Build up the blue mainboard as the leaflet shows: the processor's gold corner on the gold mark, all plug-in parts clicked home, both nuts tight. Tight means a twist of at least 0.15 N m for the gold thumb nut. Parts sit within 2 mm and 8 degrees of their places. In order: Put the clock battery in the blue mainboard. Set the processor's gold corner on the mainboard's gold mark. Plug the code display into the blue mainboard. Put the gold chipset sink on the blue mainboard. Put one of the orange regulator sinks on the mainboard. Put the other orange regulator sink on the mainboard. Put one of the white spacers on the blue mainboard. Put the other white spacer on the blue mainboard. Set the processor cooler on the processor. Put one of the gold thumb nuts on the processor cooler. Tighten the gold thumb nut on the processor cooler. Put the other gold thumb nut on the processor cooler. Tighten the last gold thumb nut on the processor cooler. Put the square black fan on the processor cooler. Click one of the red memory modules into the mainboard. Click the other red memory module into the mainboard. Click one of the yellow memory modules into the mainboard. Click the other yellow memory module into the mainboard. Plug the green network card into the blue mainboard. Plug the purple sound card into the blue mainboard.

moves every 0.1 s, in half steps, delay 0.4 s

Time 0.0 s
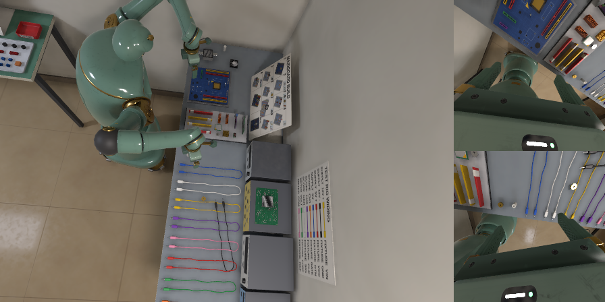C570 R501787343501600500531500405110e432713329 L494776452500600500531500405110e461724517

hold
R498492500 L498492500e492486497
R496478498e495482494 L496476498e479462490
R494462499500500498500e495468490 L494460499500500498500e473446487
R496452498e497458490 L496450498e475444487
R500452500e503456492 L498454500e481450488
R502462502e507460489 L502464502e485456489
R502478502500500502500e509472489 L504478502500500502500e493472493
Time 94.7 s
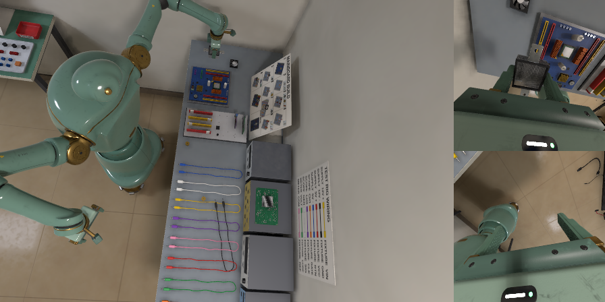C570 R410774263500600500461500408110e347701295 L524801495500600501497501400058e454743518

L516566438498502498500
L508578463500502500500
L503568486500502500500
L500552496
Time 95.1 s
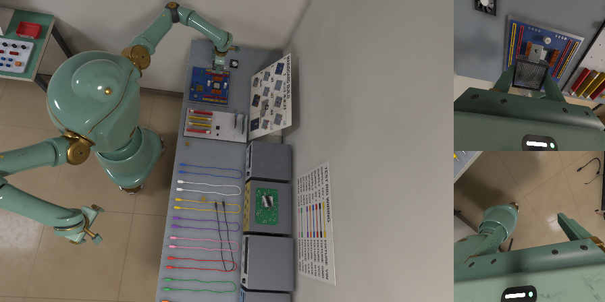C570 R410774263500600500461500408110e347701295 L530805474499600501496501400058e469756514

L500532502
L500516502
L498506502
hold
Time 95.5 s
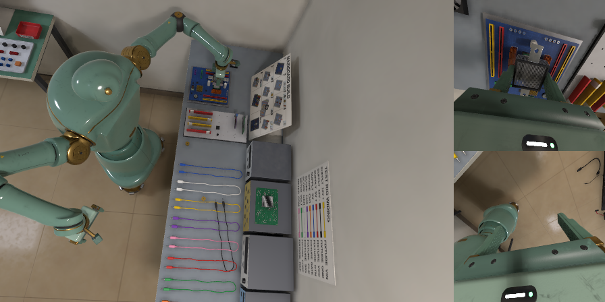C570 R410774263500600500461500408110e347701295 L532820466499600500495500400058e474766510

hold
hold
L500498500
hold
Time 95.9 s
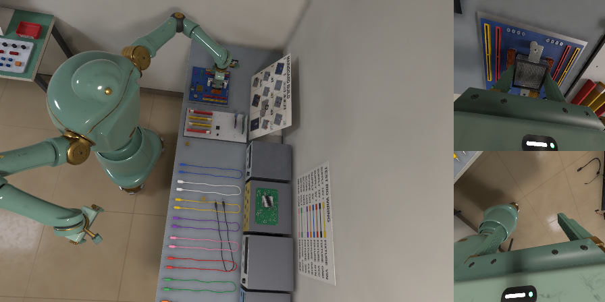C570 R410774263500600500461500408110e347701295 L532823467500600500495500400058e474767510

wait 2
L498500500
L498504500
L498506502
L498506502
L498504500
L498506500
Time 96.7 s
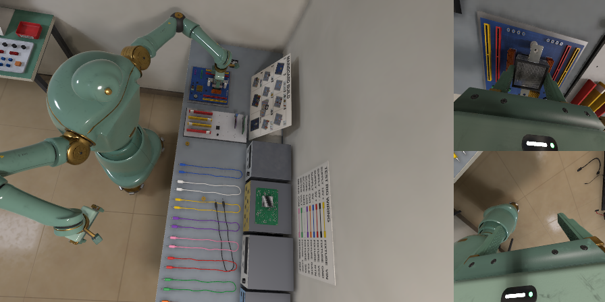C570 R410774263500600500461500408110e347701295 L532824467500600500495500400058e474767510

L500506500
L500506500
L500506500
L498508500
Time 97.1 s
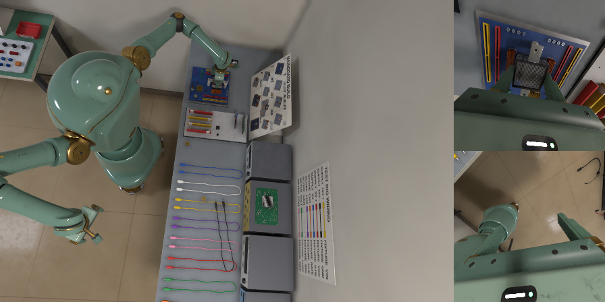C570 R410774263500600500461500408110e347701295 L531825467500600500495500400058e474767510

L498508500e498494502
L500508500
hold
hold
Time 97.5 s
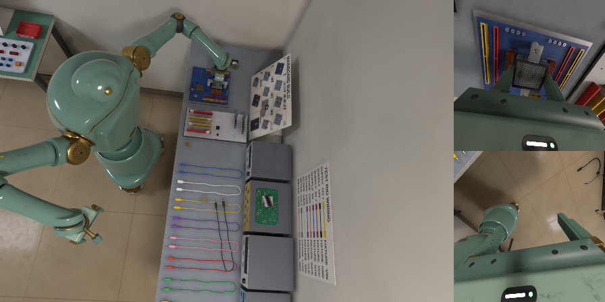C570 R410774263500600500461500408110e347701295 L532827467499600500495500400058e474768510

hold
L498500500500500500514
L498500500500500500508
hold
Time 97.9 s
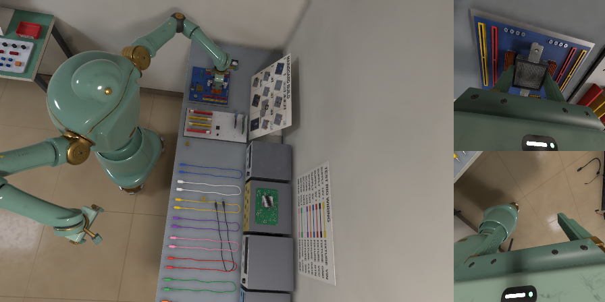C570 R410774263500600500461500408110e347701295 L532829467500600500495500400058e474768510

hold
L500492500
L500478500
L495460492
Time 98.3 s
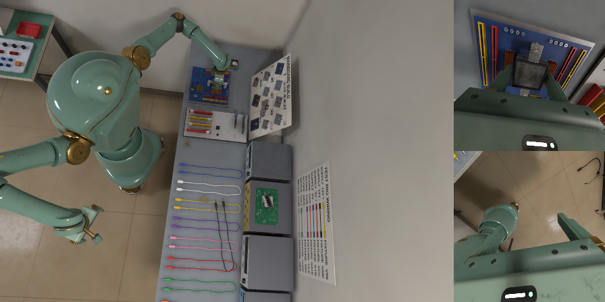C570 R410774263500600500461500408110e347701295 L531829467500600500495500400066e474768510

L490440481500498500500
L481442456500496500500
L470468425500494500500
L460492406500494500503
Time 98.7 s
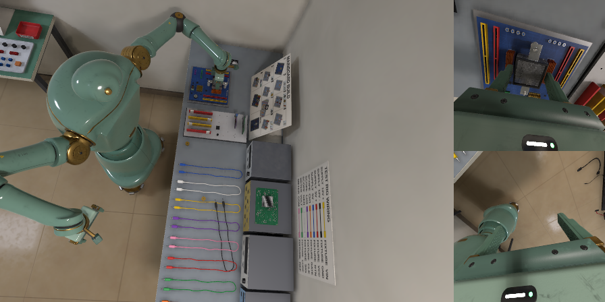C570 R410774263500600500461500408110e347701295 L531826467500600500495500400066e474767510

L458500400500494500500
L458500400500492500494
L460498402500492502500
L458498400498492502493
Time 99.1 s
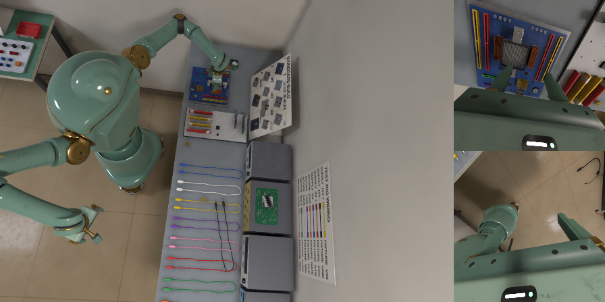C570 R410774263500600500461500408110e347701295 L527817455500600500498500400066e477768508

L458500400498492500500
L458500402500492500494
L458498400500492500500
L460498402498490500493e546512415
